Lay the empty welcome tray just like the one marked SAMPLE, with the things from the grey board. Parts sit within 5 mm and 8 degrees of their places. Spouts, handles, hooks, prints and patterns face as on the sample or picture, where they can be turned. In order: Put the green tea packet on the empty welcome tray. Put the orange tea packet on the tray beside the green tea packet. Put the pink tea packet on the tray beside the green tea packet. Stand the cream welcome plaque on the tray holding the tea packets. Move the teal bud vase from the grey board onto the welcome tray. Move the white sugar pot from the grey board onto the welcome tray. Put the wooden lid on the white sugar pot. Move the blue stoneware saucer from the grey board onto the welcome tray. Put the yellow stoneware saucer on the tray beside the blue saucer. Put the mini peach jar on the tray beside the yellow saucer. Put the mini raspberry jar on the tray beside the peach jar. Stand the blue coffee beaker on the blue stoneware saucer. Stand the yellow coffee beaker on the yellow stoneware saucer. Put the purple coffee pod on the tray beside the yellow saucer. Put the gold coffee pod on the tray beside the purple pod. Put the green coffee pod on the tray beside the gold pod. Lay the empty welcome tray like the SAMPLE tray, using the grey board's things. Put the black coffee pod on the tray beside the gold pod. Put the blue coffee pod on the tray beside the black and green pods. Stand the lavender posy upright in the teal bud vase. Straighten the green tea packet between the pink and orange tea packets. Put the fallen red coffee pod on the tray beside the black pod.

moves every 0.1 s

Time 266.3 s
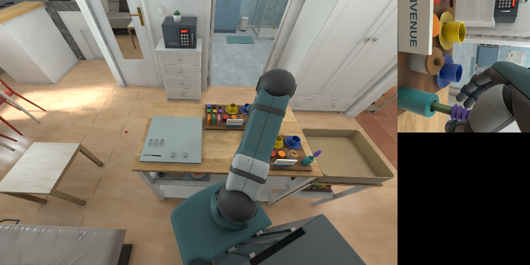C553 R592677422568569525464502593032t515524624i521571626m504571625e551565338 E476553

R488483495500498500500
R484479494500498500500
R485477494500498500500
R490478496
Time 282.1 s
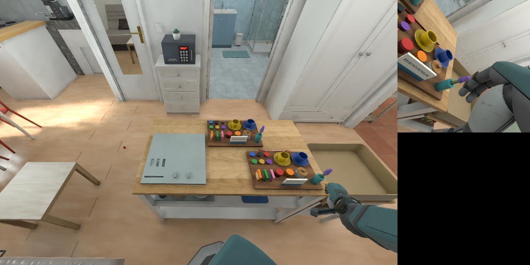C549 R625654294536593495539489591057t515511624i521583626m504582626e563534234 E546549

R501500500 B514500423
B516499418
R501500499 B516499413
B516499411
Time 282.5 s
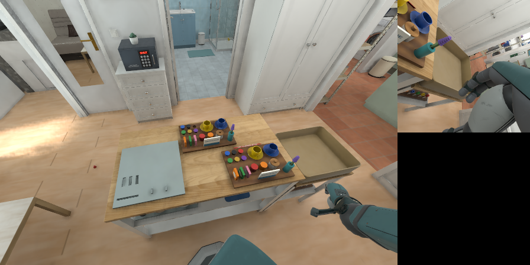C549 R625654294536593495539490591057t515511624i521583626m504582626e563534234 E546549

B516499410
B517499410
B517499411
B516499414
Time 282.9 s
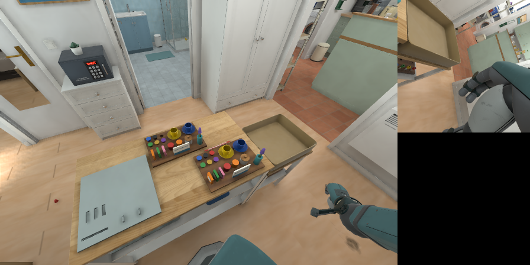C549 R625654294536593495539490591057t515511624i521583626m504582626e563534234 E546549

B515499419
B514499426
B513499433
R500500500 B511500441
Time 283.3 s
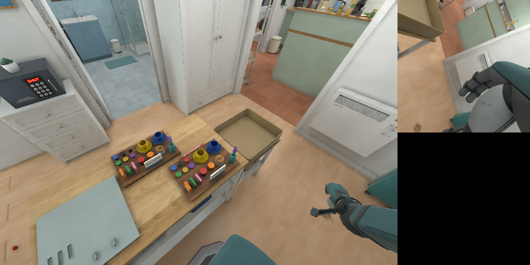C549 R625654294536593495539490591057t515511624i521583626m504582626e563534234 E546549

B509500450
R499500500 B507500461
B506500472
B504500484
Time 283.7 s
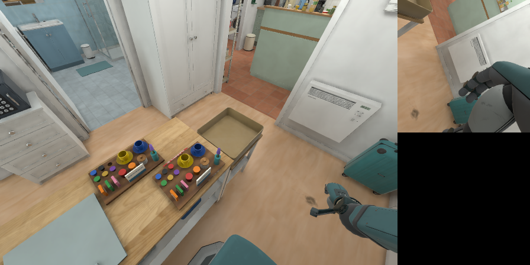C549 R625654294536593495539490592057t515511624i521583626m504582626e563534234 E546549

R499499501
R499499500 B504500500
B508500502
B514500501
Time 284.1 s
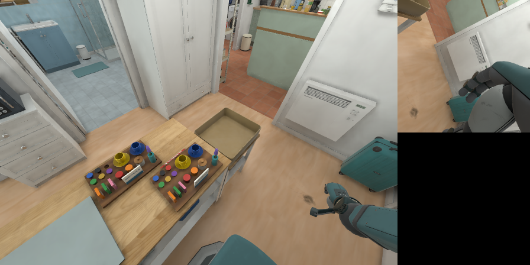C549 R625654295536593495539489592057t515511624i521583626m504582626e563534235 E546549

B519500499
B524500498
B529500497
B534500497
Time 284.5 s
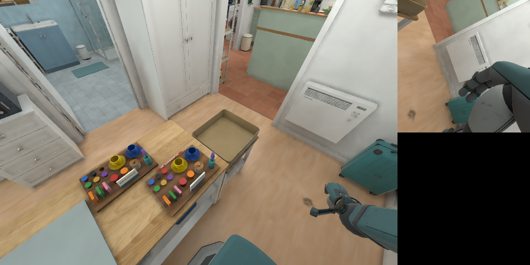C549 R625654294536593495539489592057t515511624i521583626m504582626e563534234 E546549

B539500497
B544500497
B548500497
B552499497
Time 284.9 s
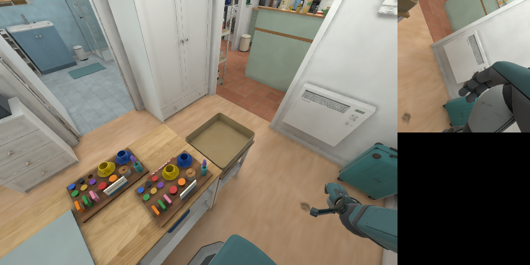C549 R625654294536593495539489592057t515511624i521583626m504582626e563534234 E546549

B556499497
B560499499
B564500501
B567500500
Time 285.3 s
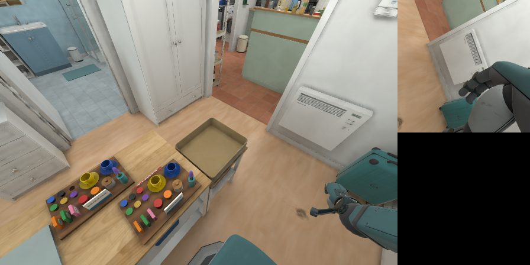C549 R625654294536593495539489592057t515511624i521583626m504582626e565534236 E546549

B570499500
B572499499
B574500501
B576500502
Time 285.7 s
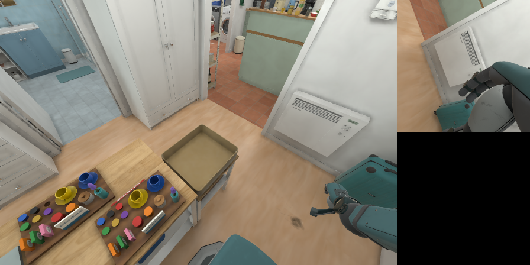C549 R625654294536593495539489592057t515511624i521583626m504582626e562534234 E546549

B577500501
B578500500
R500500500 B580500500
B580500500
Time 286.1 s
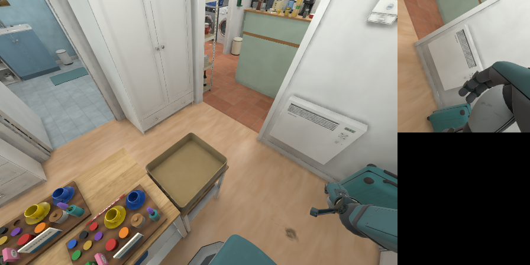C549 R625654294536593495539489592057t515511624i521583626m504582626e563534234 E546549

B580500500
B580500501
B579500500
B578500500
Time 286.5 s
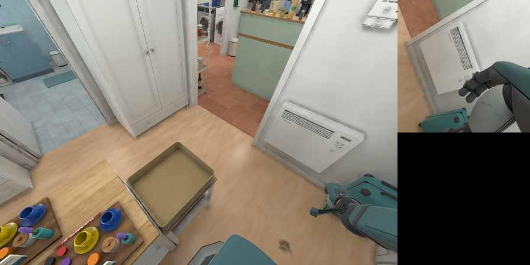C549 R625654294536593495539490592057t515511624i521583626m504582626e562534234 E546549

B577500500
B575500500
B572500500
B571500500
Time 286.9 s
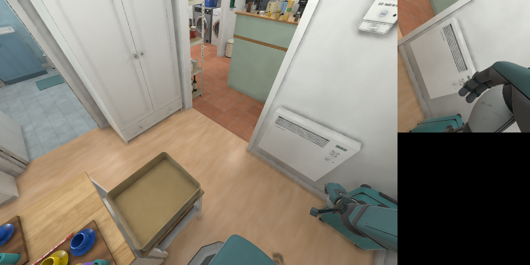C549 R625654294536593495539490592057t515511624i521583626m504582626e562534234 E546549

B568500501
B565500500
B561500500
B558500500
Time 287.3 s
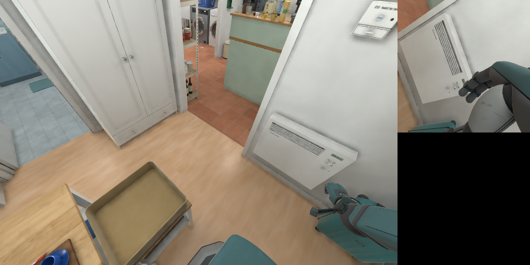C549 R625654294536593495539490592057t515511624i521583626m504582626e562534234 E546549

B555500500
B550500500
B546500500
B541500500
